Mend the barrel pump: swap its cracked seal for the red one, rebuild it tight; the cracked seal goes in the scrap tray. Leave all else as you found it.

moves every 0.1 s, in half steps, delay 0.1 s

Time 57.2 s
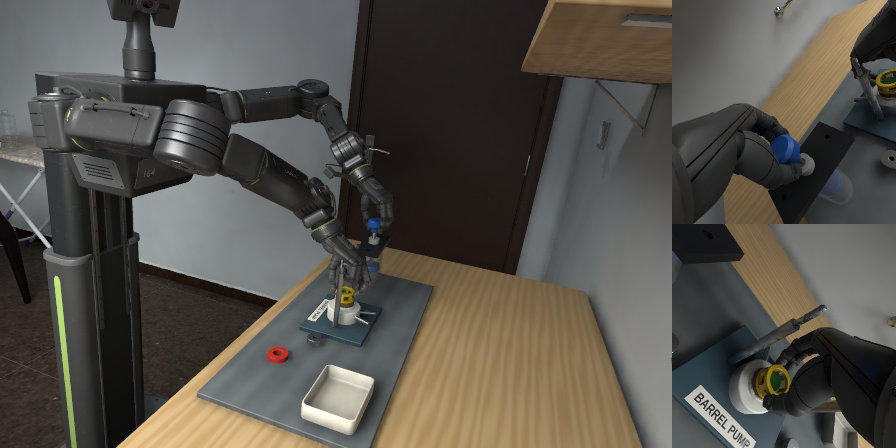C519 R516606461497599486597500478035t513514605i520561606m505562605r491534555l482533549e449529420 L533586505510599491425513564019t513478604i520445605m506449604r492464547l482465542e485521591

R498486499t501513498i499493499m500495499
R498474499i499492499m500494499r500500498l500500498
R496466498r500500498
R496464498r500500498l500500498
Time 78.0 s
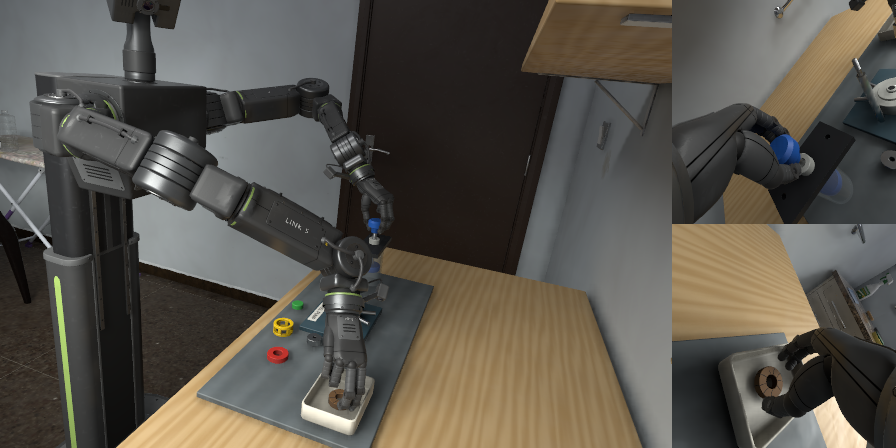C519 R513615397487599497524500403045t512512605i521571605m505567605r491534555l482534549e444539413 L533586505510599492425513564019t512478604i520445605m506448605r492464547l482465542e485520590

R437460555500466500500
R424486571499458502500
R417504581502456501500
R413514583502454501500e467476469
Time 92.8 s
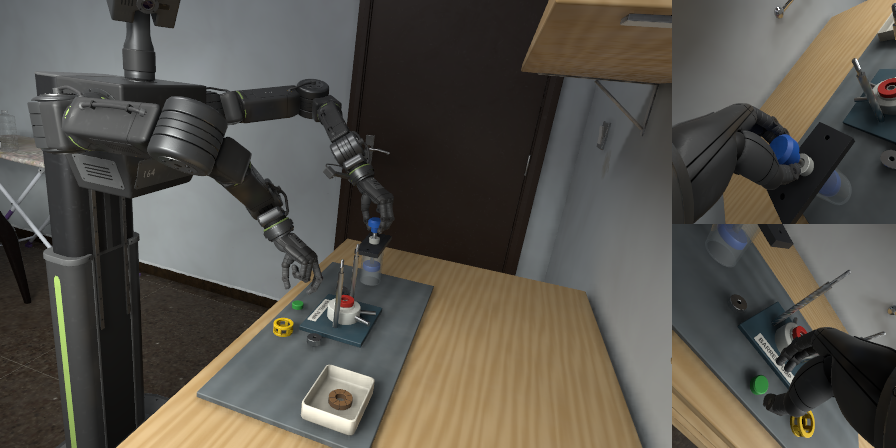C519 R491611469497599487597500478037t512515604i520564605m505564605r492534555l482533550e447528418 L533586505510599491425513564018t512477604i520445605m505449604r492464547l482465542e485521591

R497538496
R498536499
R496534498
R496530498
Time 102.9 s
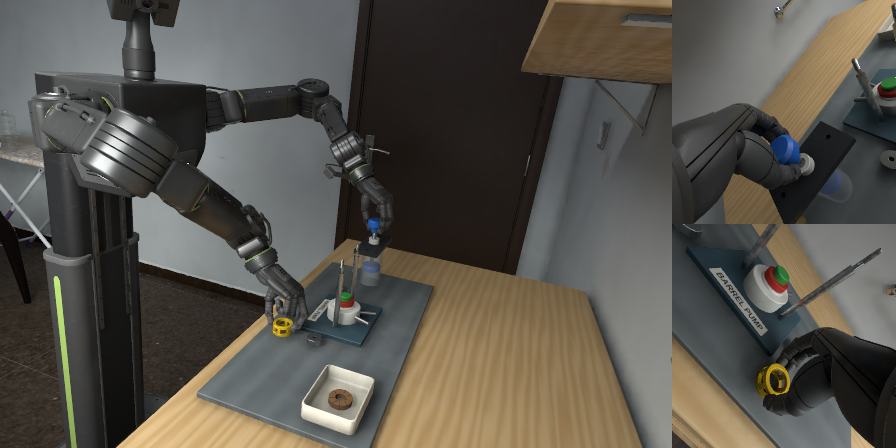C519 R486618445497599486597500478035t512514605i520563605m505560606r492534555l482533550e434533401 L533586505510599492425513564019t512478604i520445605m506449605r492464547l482465542e485520590

Rt501512498i500495499m500497498r500500497l500500498
Rt500508499i500497500m500497499
R498482504t500509499i499495500m500495499r500500498l501500498 Lt503489498i499508498
R501454507i499495499r500500498l501500498
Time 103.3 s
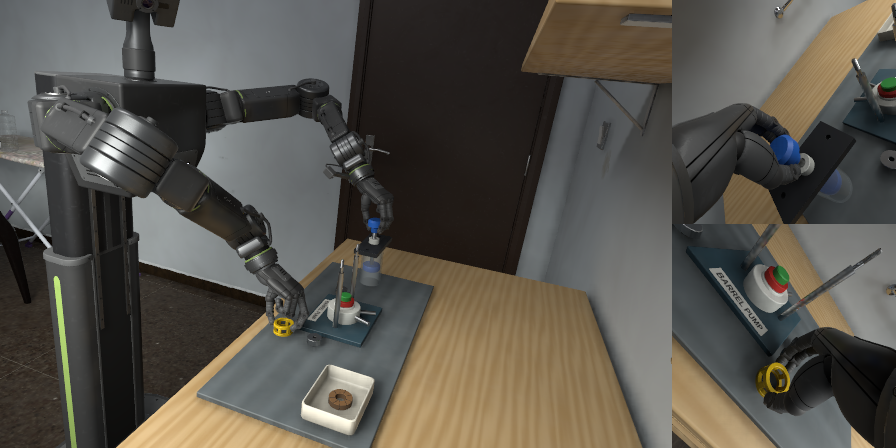C519 R486618445497599486597500478033t513516604i520562605m505561605r492534552l482533548e434533401 L533586505510599492425513564019t512478604i520445605m506449605r492464547l482465542e485520590

R510432528i499494499r500500498
R525424560502500501500t500510498r500500498l500500498e531456536
R537428589r500500498l500500498e552460561
R545432607r500500498e561466577
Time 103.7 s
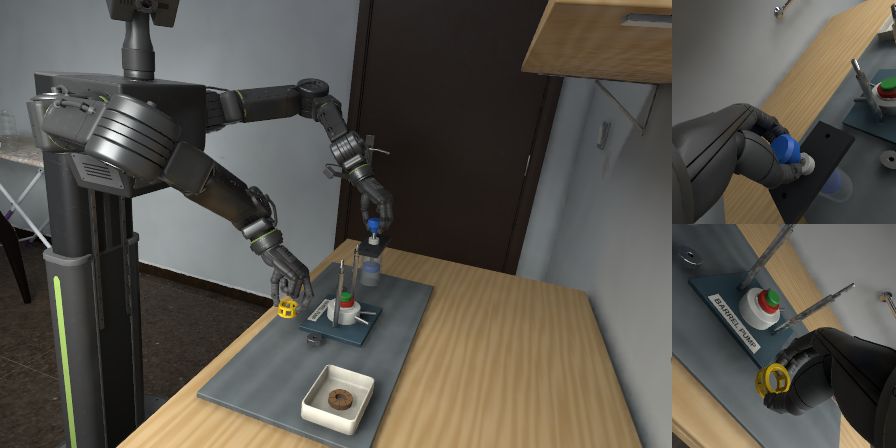C519 R489608450497599487597500478032t512516605i520562605m505561605r492534550l483533546e435528402 L533586505510599492425513564019t513478604i520445605m506449605r492464547l482465542e485520590

R558444596t501511498r500501498l500501498e557474577
R573460568m500494498
R585480531t501513498i500494499
R590496497r499501499l500501499
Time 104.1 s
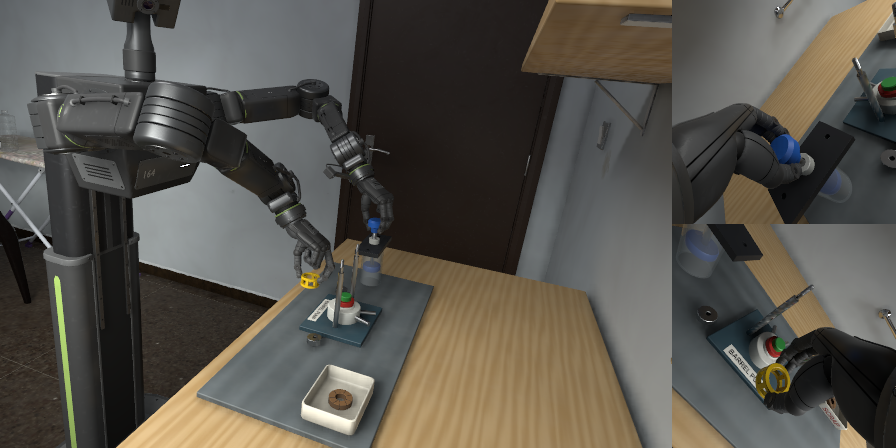C519 R497601464496599486597501477032t512516604i520562605m505561605r492535548l482534544e444523414 L533586505510599491425513564019t513478604i520445605m506449605r492464547l482465542e485521591

R586504478
R579508469
R559508474e510516515
R534504482e508510511
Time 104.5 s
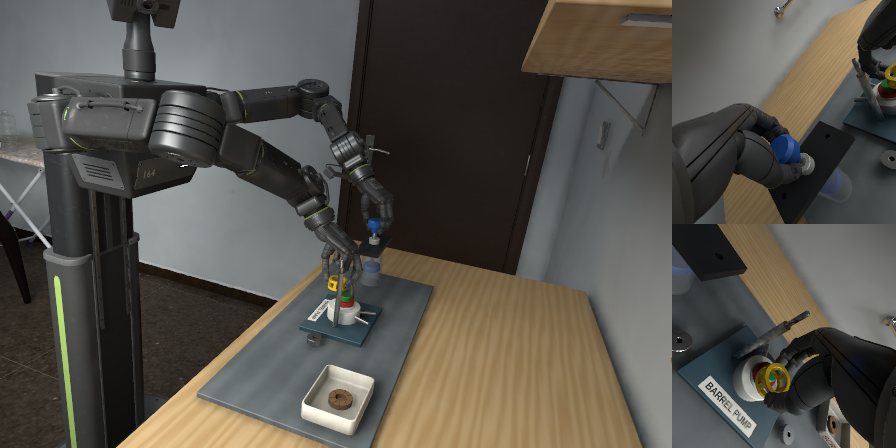C519 R513601462496599487597501477032t512516605i520562605m505561605r491535547l482535543e447526418 L533586505510599492425513564019t513478604i520445605m506449605r492464547l482465542e485521591

Re503504504
hold
hold
hold
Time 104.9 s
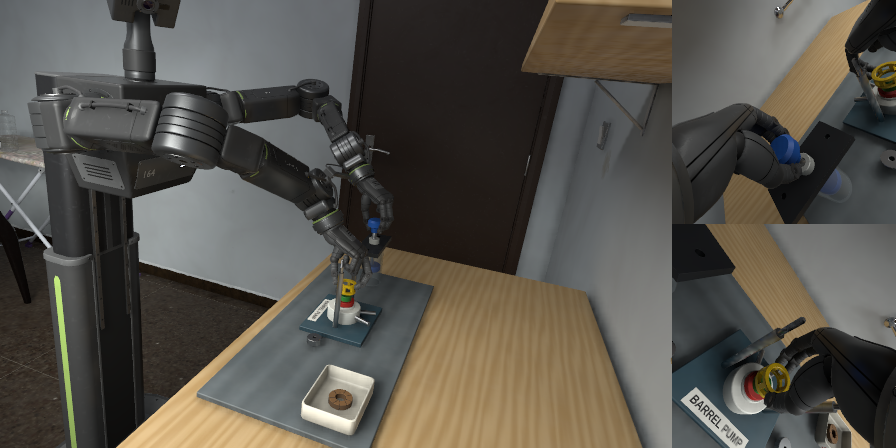C519 R516601461496599487597501478032t512516605i520562605m505561605r491535547l482535543e448527419 L533586505510599491425513564019t513478604i520445605m506449605r492464547l482465542e485521591

Lt500489498
hold
R496504498
R496508498
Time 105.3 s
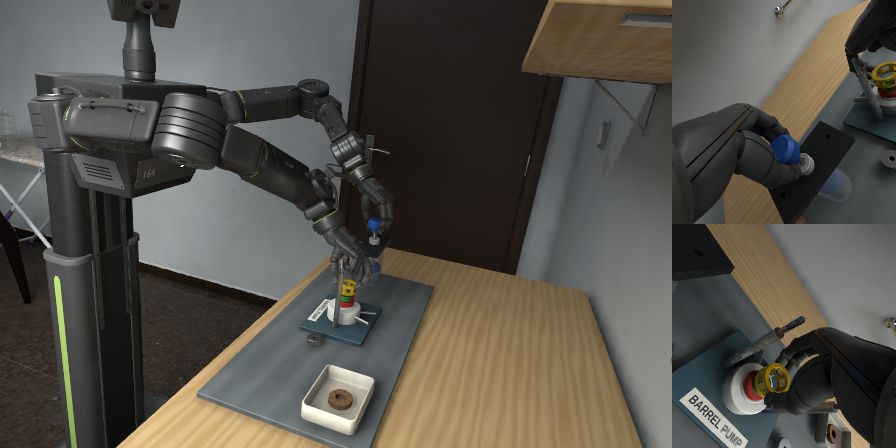C519 R516601461497599487597500478032t512516605i520562605m505561605r491535547l482535543e448527419 L533586505510599491425513564019t512478605i520445605m506449605r492464547l482465542e485521591

R498514499
R498516499
R498518499
R496518498 Lt503489497m500503498
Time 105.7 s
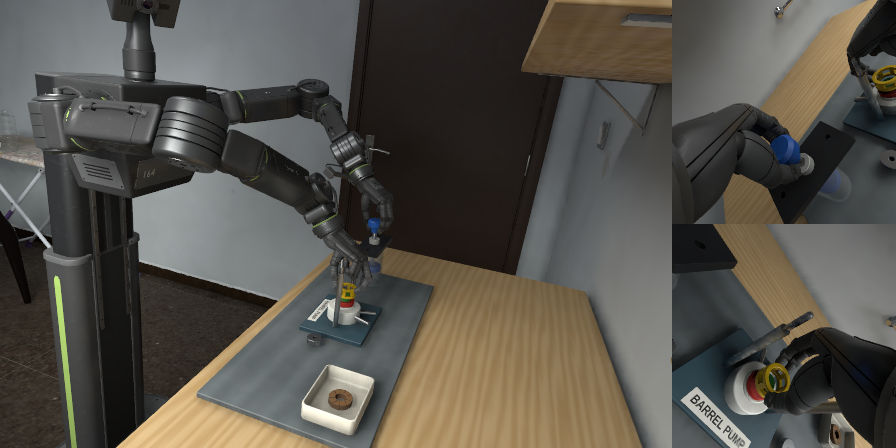C519 R516604461496599487597500478032t512516605i520562605m505561605r491535547l482535543e448528420 L533586505510599491425513564019t512478605i520445605m506449605r492464547l482465542e485521591

R496514498
hold
hold
hold
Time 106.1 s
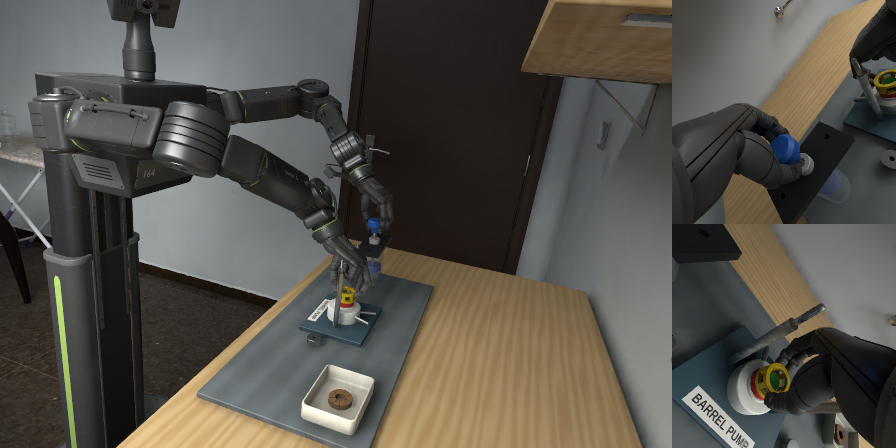C519 R516606460497599487597500477032t512516605i520562605m505561605r491535547l482535543e448530420 L533586505510599491425513564019t513478604i520445605m506449604r492464547l482465542e485521591

hold
hold
Rt501507499i499496499m500497499
Rt500501500i500499500m500499500
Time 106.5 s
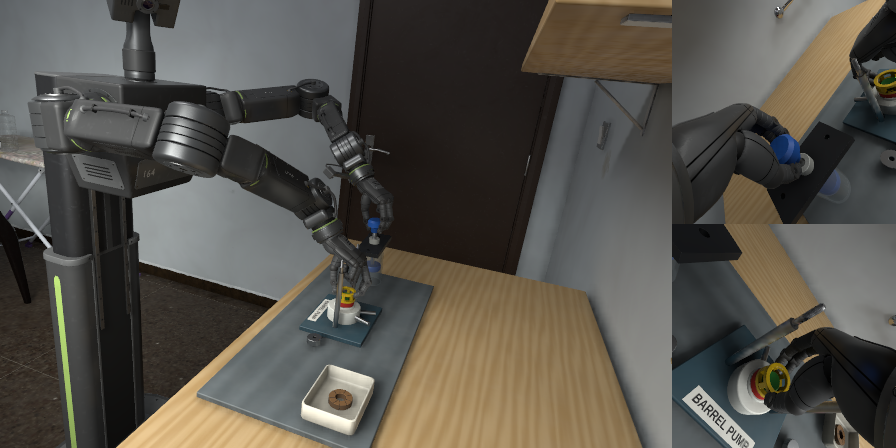C519 R516606460497599487597500478032t512516605i520562605m505561605r491535547l482535543e448530420 L533586505510599491425513564018t513478604i520445605m506449604r492464547l482465542e485521591

R497498501t500499500i500501500m500501500 Lt500490498
Rt500499500i500502500m500502500
Rt500498500i500503500m500502500
Rt500498500i500503500m500503500
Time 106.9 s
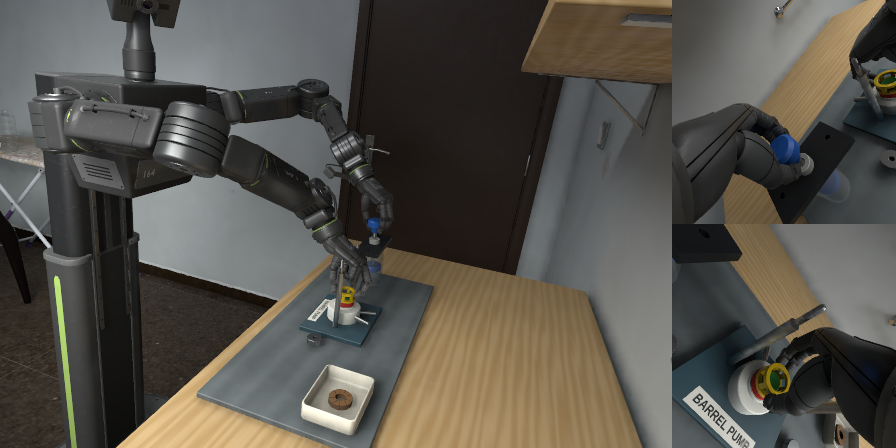C519 R516606461497599487597500478036t512514605i520563605m505562605r491535547l482535543e448530420 L533586505510599491425513564019t512478604i520445605m506449604r492464547l482465542e485521591

R496498498t500495500i500505500m500505500r500499502l500499501
Rt500497500i500503500r500499505l500498504
Rl500499504
hold
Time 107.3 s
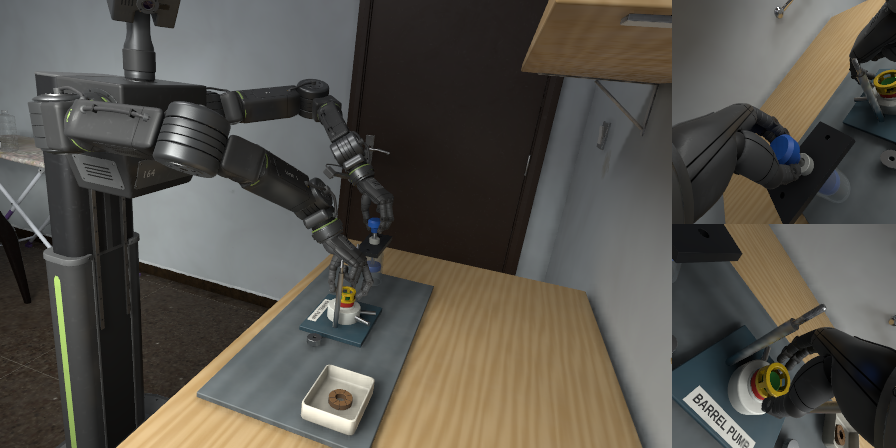C519 R516606461497599487597500478044t512511605i520568605m505567605r491534551l482533545e448530420 L533586505510599491425513564019t512478604i520445605m506449604r492464547l482465542e485521591

Rt501500500r500500502 L496496498
Rl500500501
R496488500r500500502 L496480498t502489498
R490466502l501500501 L496452500
R474454507r500500502l501500501e493468492 L496416500e486458504
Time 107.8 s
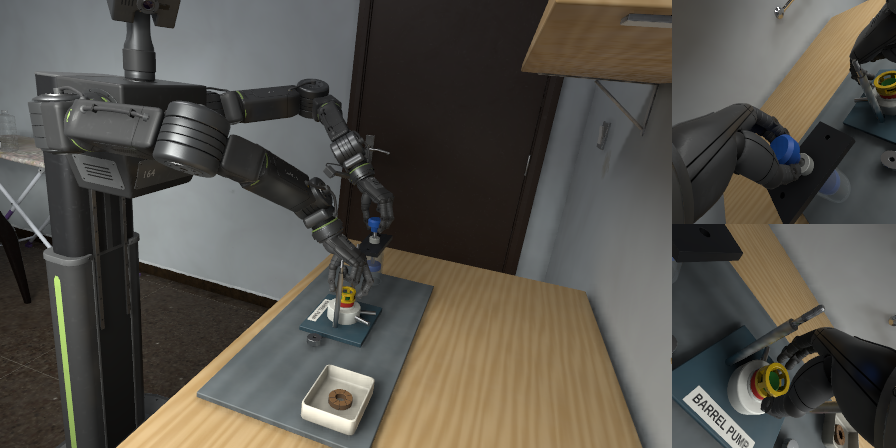C519 R516605461497599487597500478045t513511605i520568605m505568605r491534554l481534548e448530420 L533584505510599492425513564019t512478604i520445605m506449604r492464547l482465542e485520591

R445460519e489464487 L496384500499500502500e481446506
R414476525l500500501e487472482 L495364497e478438504
R395488524503502499500e482482475 L493352492e480442499
R393496498508504497500e467490451 L487356477499502502500e487444486
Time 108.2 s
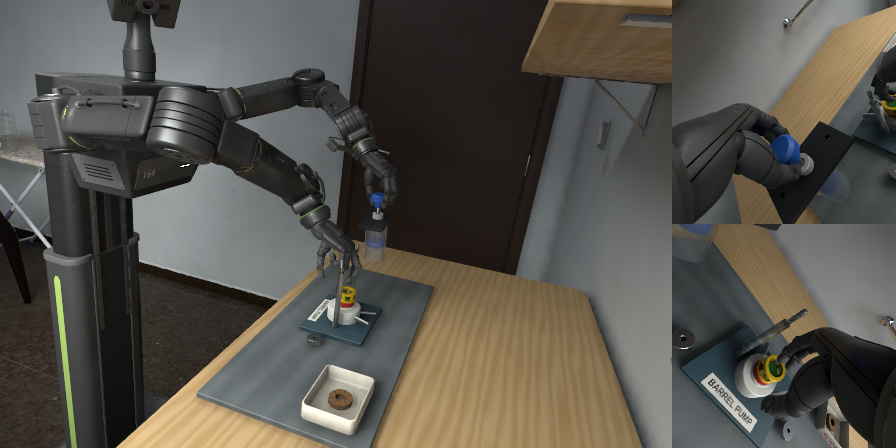C519 R508600464497599487597500478045t513511605i520568605m505568605r491534555l482534549e447525418 L533567505509599491424513564019t512478604i520445605m506449604r492464547l482465542e482513592

R403504453518506496500e440500416 L478366452498502504500e495444466
R420512411526510493500e409512389 L469392422e504442441
R438518382534512491500e384524376 L458424392498500504500t502489498m499502500e512446416
R469528375537514490500e383536391 L450452372e519454399
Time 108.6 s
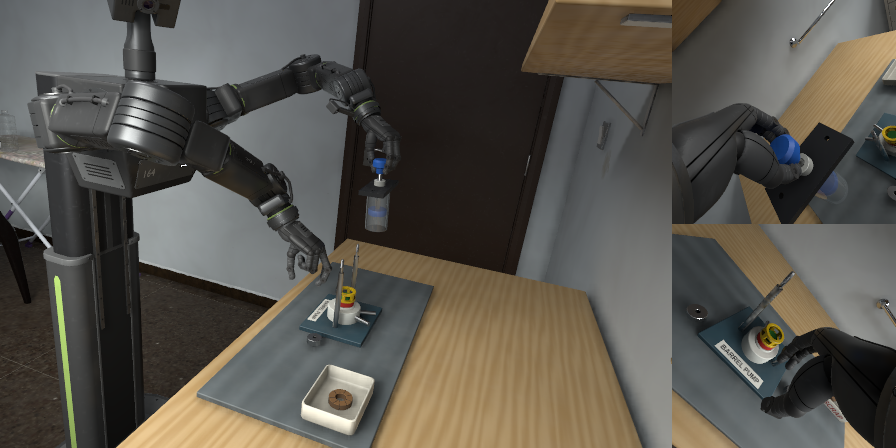C519 R494600457500600496597499474045t513511605i520568605m505568605r491534555l482534549e438524407 L530547497508599490425512565019t512478604i520445605m506449604r492464547l482465542e480504588

R512540387537514490500e409544423 L446474366e518462388
R544546408534512491500e447546459 L447486364497500501500e517468382
R559546431527510492500e478542482 L448496367e512476378
R551534455520508492500e494532495 L452514380496500503500e510488386
